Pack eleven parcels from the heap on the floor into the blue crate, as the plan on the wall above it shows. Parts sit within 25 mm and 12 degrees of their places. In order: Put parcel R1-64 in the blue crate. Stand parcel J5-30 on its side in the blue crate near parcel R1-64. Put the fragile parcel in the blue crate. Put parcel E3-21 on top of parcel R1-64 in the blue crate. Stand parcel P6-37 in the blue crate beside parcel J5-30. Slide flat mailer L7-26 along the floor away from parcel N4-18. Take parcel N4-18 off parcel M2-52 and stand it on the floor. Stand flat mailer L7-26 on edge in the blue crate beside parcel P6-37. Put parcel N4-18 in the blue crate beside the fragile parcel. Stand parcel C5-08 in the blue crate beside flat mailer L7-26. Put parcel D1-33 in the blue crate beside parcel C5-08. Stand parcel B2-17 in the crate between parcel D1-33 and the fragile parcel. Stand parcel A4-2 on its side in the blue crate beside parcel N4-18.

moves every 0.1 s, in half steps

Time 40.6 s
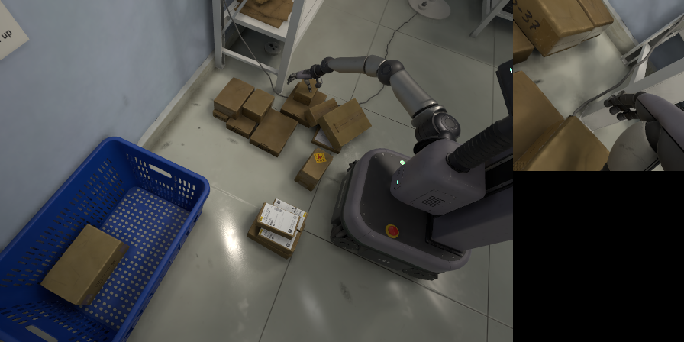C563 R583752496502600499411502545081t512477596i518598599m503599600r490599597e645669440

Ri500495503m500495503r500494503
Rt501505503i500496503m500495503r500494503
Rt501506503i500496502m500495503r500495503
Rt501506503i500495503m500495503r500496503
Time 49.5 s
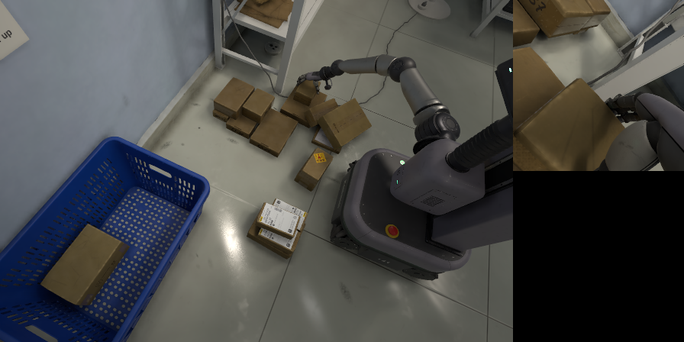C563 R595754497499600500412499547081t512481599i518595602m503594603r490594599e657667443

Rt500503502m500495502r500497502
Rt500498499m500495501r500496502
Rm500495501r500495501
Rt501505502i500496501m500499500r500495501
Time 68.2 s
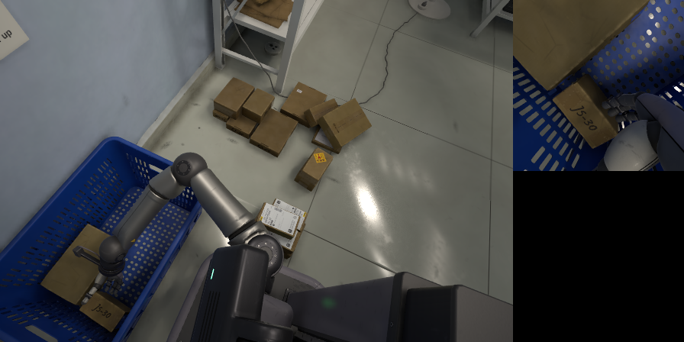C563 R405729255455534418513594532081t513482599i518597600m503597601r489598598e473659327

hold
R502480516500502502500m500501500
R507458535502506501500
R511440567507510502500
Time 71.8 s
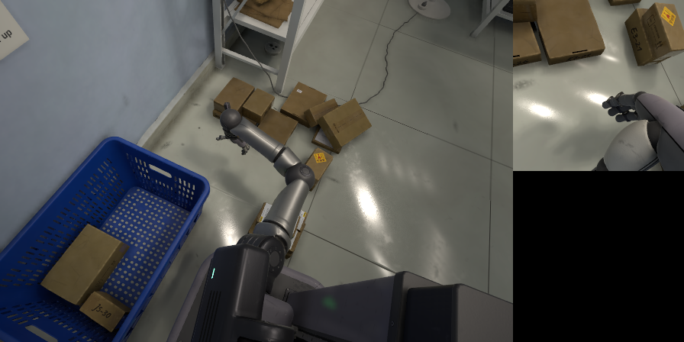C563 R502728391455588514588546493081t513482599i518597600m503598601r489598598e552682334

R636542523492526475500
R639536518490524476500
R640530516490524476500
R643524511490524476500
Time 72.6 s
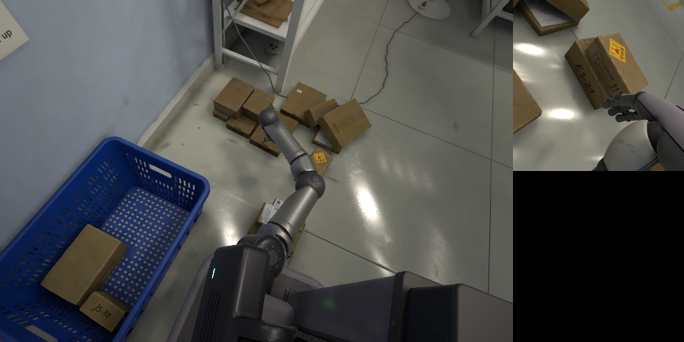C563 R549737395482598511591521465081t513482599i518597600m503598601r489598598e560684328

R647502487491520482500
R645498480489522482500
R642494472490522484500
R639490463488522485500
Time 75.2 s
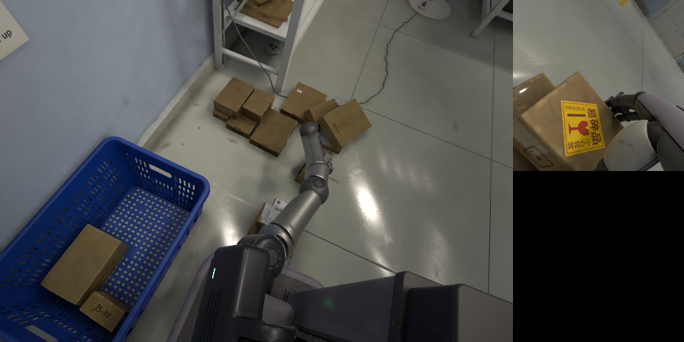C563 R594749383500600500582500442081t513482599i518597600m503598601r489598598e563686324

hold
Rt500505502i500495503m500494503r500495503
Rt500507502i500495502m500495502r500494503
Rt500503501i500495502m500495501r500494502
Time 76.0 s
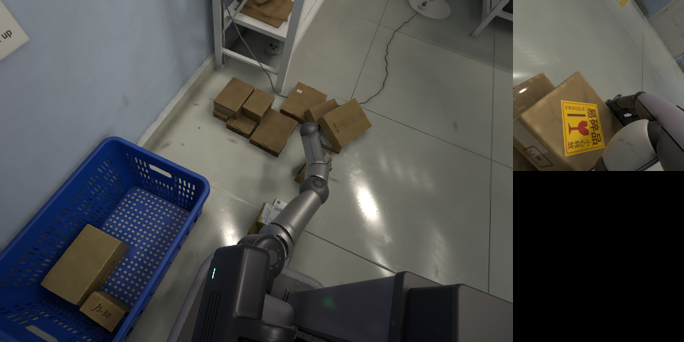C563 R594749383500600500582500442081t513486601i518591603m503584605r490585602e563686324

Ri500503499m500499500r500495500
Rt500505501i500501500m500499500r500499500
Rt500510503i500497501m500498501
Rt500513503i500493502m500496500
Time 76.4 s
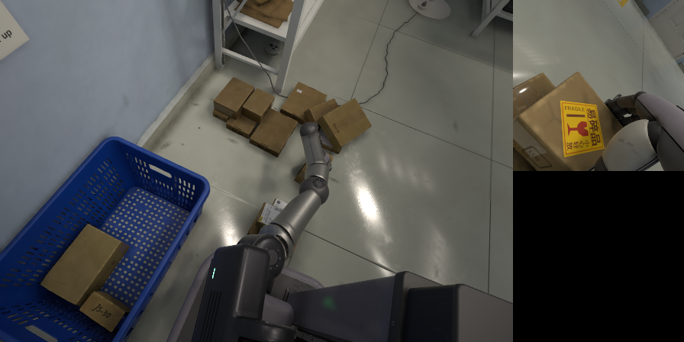C563 R594749383500600500582500442081t513490602i518590603m503584605r489583602e563686324

Rr500499500
Rt500508502m500495500r500497501
Rt499510503i500495502m500491500r500496501
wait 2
R500474500500502500500i500496502r500498500
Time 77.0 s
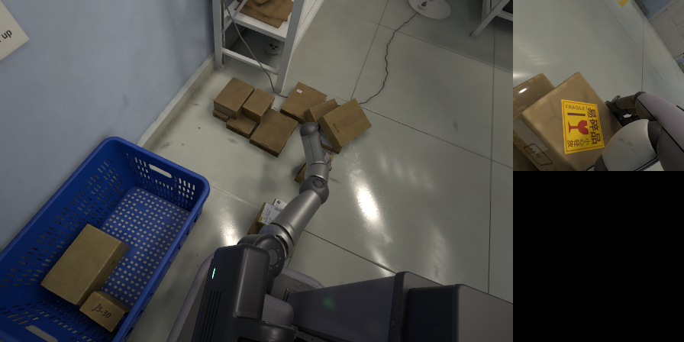C563 R594749383500600500582500442081t513490603i518587604m503583605r489583603e563686324

R500450500
R498428500
R492424502i499492502m501493500r501498500
R468442512502494500500
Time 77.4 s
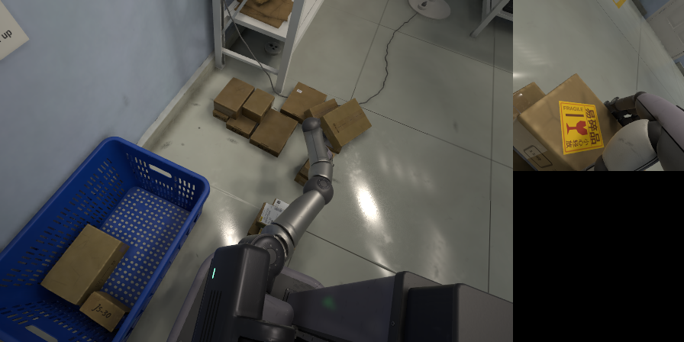C563 R594741383500600500581500441081t513489603i518590604m503583605r489583602e566682323

R440466525502486500500
R408490536504478501500
R384506540505474503500i500496501r500497500
R370512539505472505500
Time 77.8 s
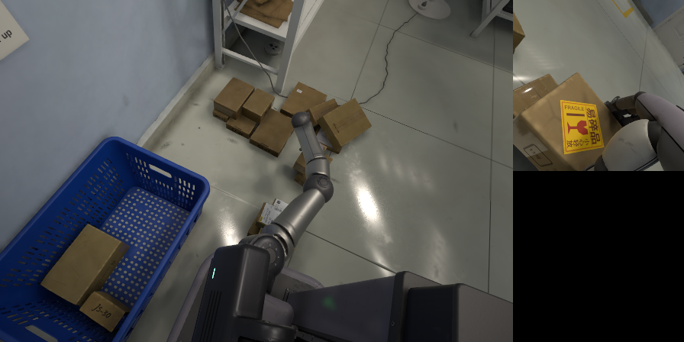C563 R584737387500600501586501448081t513489603i518588604m503583605r490583602e565681325

R361510537505472505500
R358504532505470505500
R355498529505470505500
R356492524506470507500
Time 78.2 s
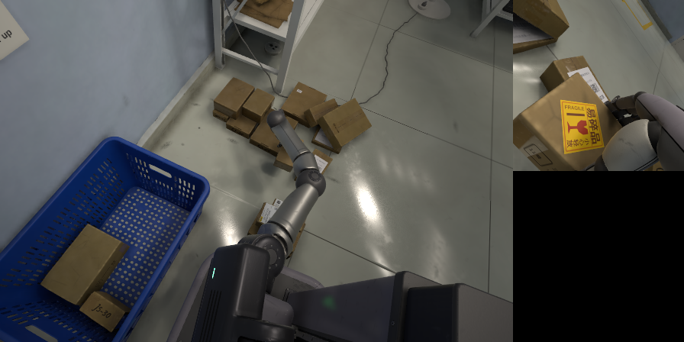C563 R559740394496600504594505465081t513489603i518588604m503583605r489583602e559681329

R356484520504470509500
R357476514506468509500
R358468509506468509500
R359462505506468509500
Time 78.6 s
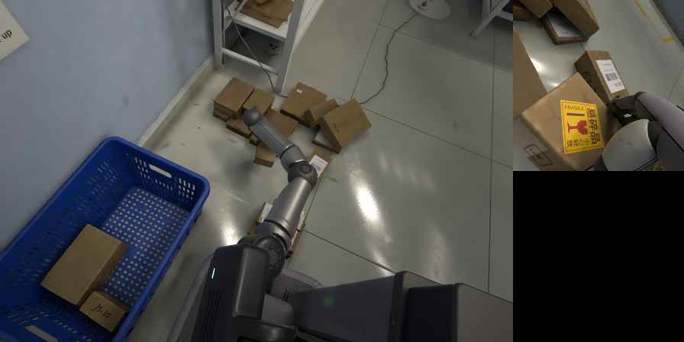C563 R535737397491599506598510482081t513490603i518588604m503583605r489583602e553679334

R360456502506468509500
R363448498508466508500
R364442493508466508500
R369438488509466510500
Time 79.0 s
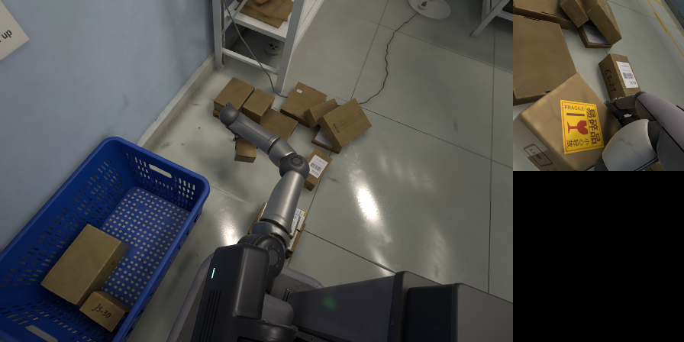C563 R512730397485599508599515501081t513490603i518588604m503583605r489583602e546674338

R370434484507466511500
R373430479509466510500
R376426474508466508500
R379422469508466508500
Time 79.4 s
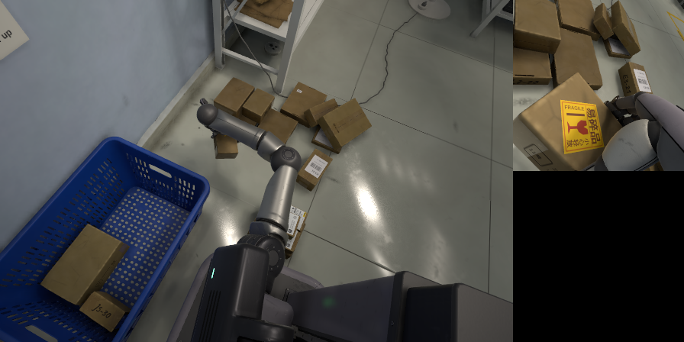C563 R491719394479597509596519521081t513490603i518588604m503583605r489583602e539669341

R382418464509466510500
R384416457509464510500
R389416452508464508500t500512503i499496502r500496501
R391418445510464508500
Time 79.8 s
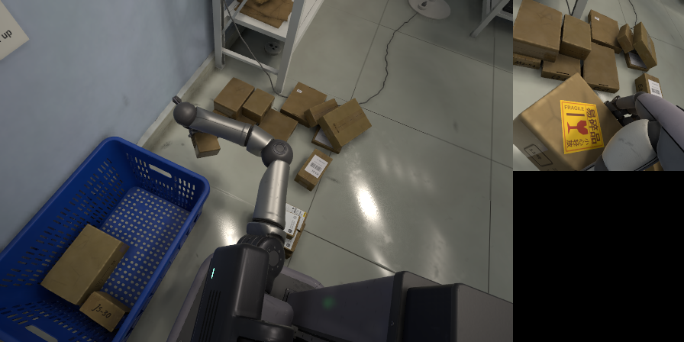C563 R472707388472596509589522540081t513490603i518589604m503583605r489583602e531662343

R395420436510464506500
R397426427509462504500
R400432416509460502500i499492502r501498500
R404446405508458498500
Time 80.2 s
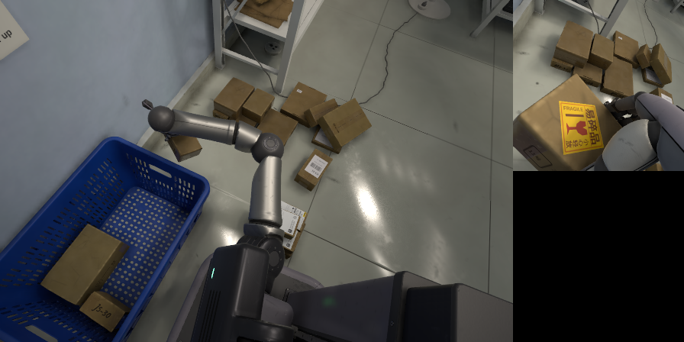C563 R454695377468594507578522559081t513488603i517590604m503583605r489582602e523655343

R409462395507458494500
R419486384505458488500t499513503i500496501
R432510377504460483500
R452540376504462476500
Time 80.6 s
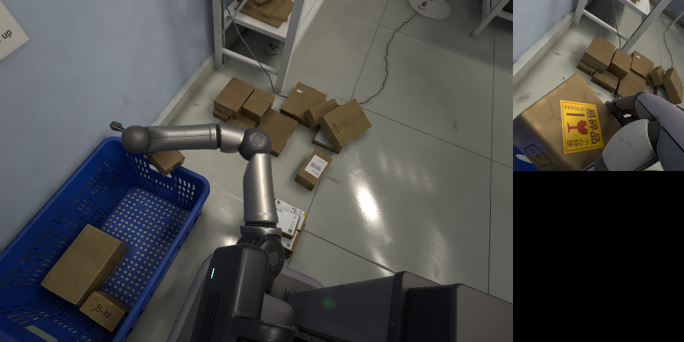C563 R440691359472596504563515576081t513489603i517588604m503583605r489583602e513649341

R469564380503466472500
R488582389500470469500
R501586399500474469500e438488483
R509576415499478473500e446490483
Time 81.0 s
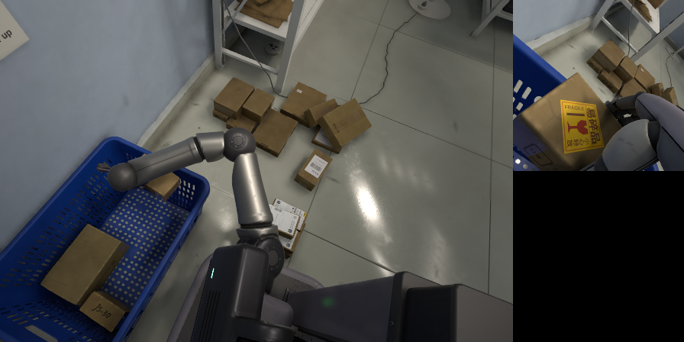C563 R437704340488599501550505587081t513490603i517588604m503583605r490583602e503647339

R512560435500484477500
R511536460500490485500t499511503i500495502r500496501
hold
R504504493
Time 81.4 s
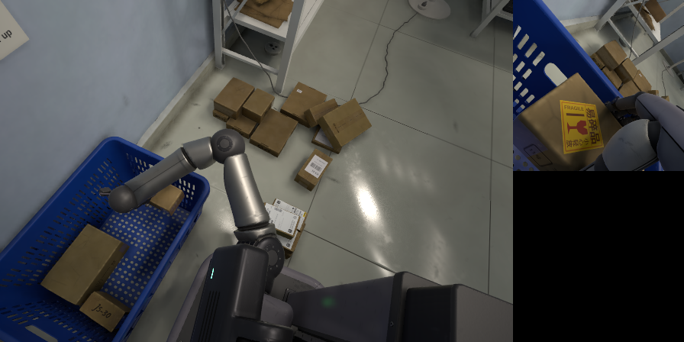C563 R439712332498600501543500590081t513488603i518590604m503583605r489583602e497646337

Rr500498500
hold
hold
R500518498
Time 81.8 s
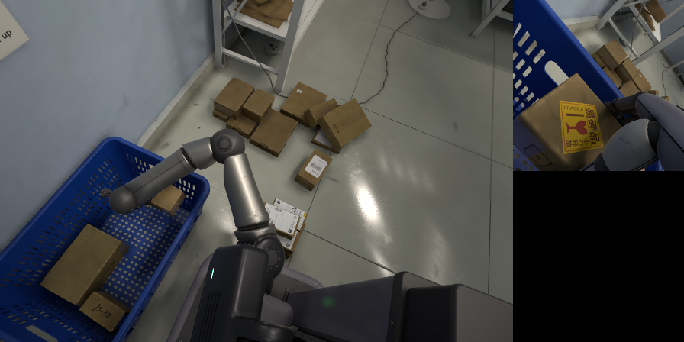C563 R440712332498600501543500590081t513487602i518590604m503583605r489583602e497646337

R500544498
R501576498500498498500
R503598497
R503608497500498498500
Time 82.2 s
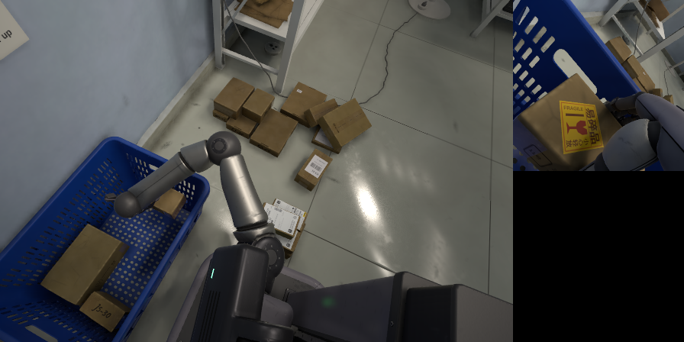C563 R440723331499600501543500590081t513487602i518590604m503583605r489583602e494649337

R503608497
R502602500
R502596500
R500590500
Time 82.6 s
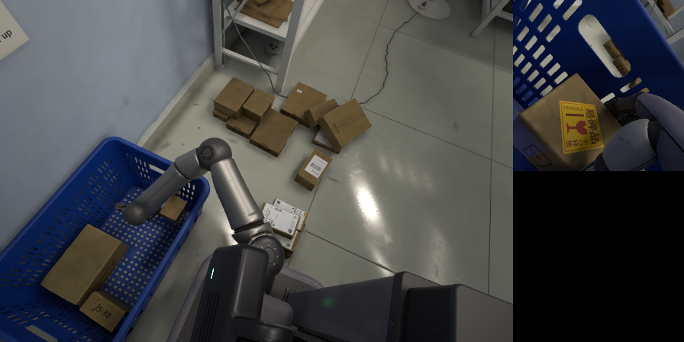C563 R440740331499600501542500591081t513487602i518590604m503583605r489583602e488656336

R500588500
R500586500e470548489
R500584500e472550488
R498572500e477546489
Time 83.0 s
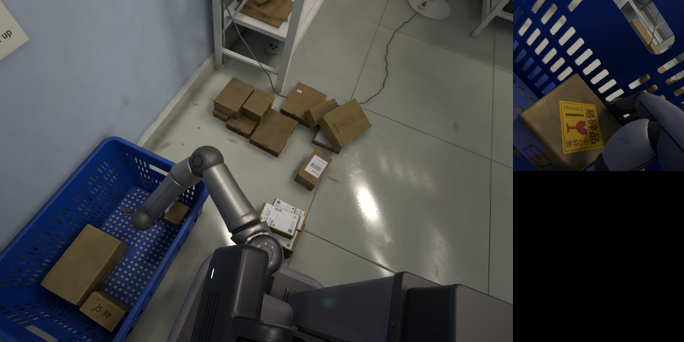C563 R440755331499600501542500591081t513487602i518590604m503583605r489583602e483664334

R498558500
R498546500
R500538500
R500524500
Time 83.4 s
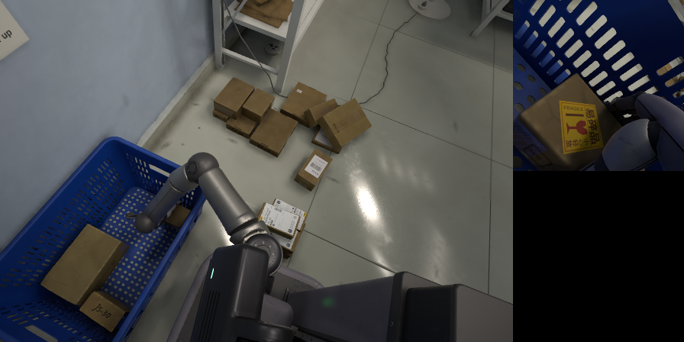C563 R440764331499600501542500591081t513487602i518590604m503583605r489583602e480669333

hold
hold
hold
hold
R500498500t500510503i499496501m500495500r501498500
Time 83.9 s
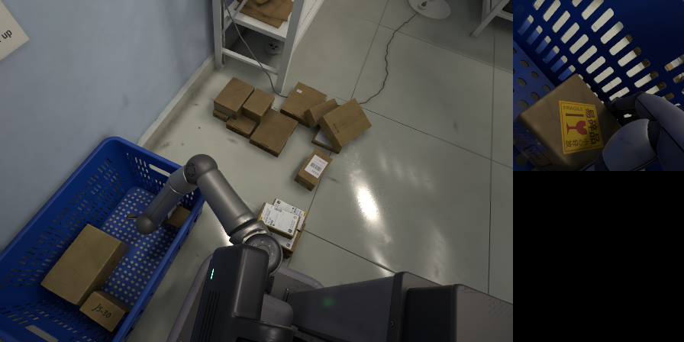C563 R440766331499600501542500591081t513487602i518590604m503583605r489583602e479670332

Rt500503501i500499500m500498500r500499500
Rt500499500i500501500m500501500r500501500
Rt500498499i500503499m500502500r500502500
Rt500497498i500504498m500503500r500503500
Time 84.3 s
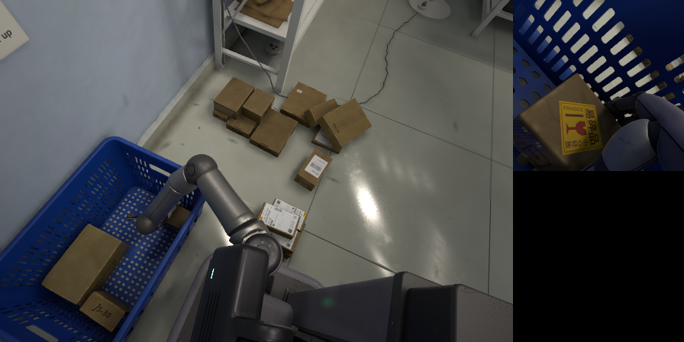C563 R440766331499600501542500591081t513483601i517591603m503585605r489585602e479670332

Rt500498498i500504497m500504500r500504500
Ri500504497
Rt500499499i500504498
Rt499499499i501504498
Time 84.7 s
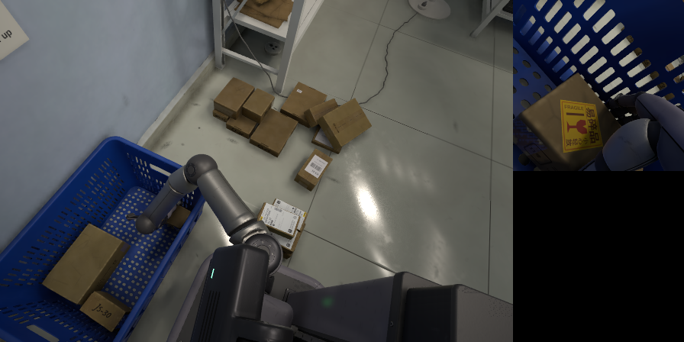C563 R440766331499600501542500591081t513481599i517593601m503588605r489588602e479670332

Rt499498498
Rt499500500i501504498
Rt502502501
hold
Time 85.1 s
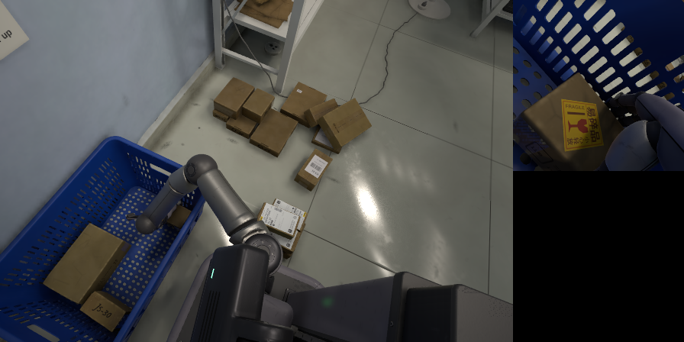C563 R440766331499600501542500591081t513482600i518594601m503589605r489588602e479670332

hold
hold
Rt499500500
R500494500
R500474502
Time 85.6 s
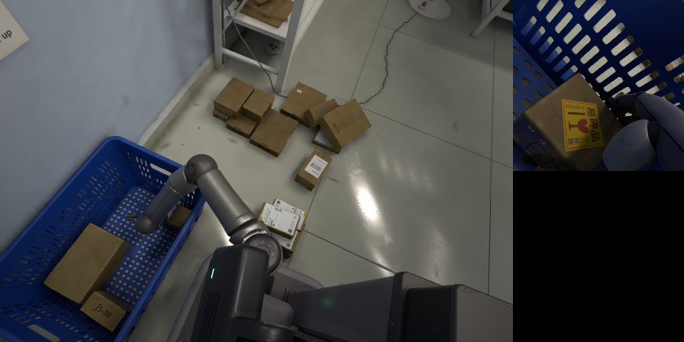C563 R440766331499600501542500591081t514483600i518595600m503589605r489588602e479670332

R500450502t499500500i500502500
R500426502502500500500i500502500
R500410498502498500500i500499501m500501500r500502500
R495396497509496502500t500501501i500496502m500505498r500506498
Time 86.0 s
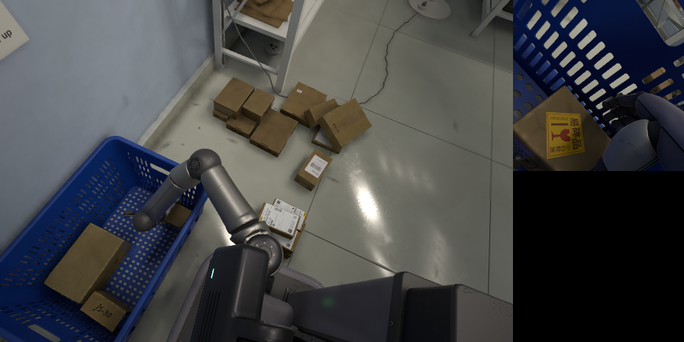C563 R440756332499600501542499591081t513483600i518597600m503589605r489589602e482664334

R488388495517492504500t500502501i500496502
R483398496529486507500e503456495
R477414498537482509500
R475430500542480510500
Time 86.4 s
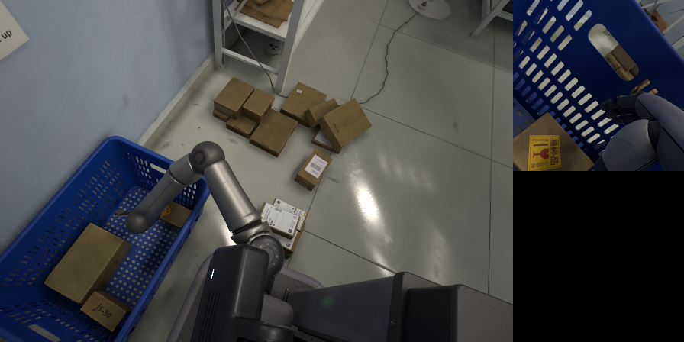C563 R437740331495599514536489593081t513485601i518594602m503594603r489594600e484656334

R476440504544480511500
R480444509545478513500
R481446513543478514500
R484448518543478514500
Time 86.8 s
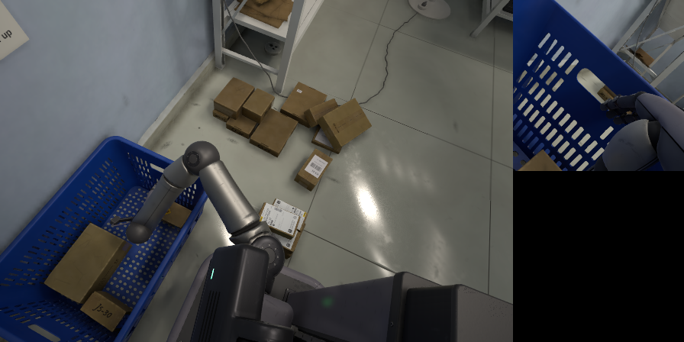C563 R433730334485592536526468591081t513485601i518593602m503594603r489594600e481652331

R485448522543476514500
R488446528543476514500
R492444535541476514500
R497442544541476514500
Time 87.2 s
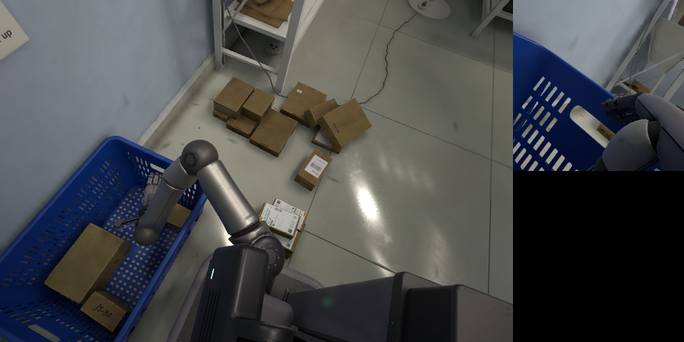C563 R431721338472580554518449584081t513485601i518593602m503594603r489594600e481648330

R504438555541476514500
R512432563543476514500
R520426571543478514500
R530420579543478514500
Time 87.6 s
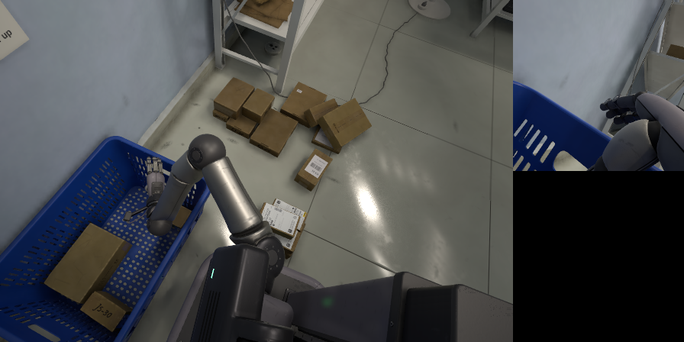C563 R431710349458563566512432572081t513485601i518593602m503594603r489594600e486642331

R542416584543480514500
R553416586543480514500
R560420582538482513500
R557432568531484509500
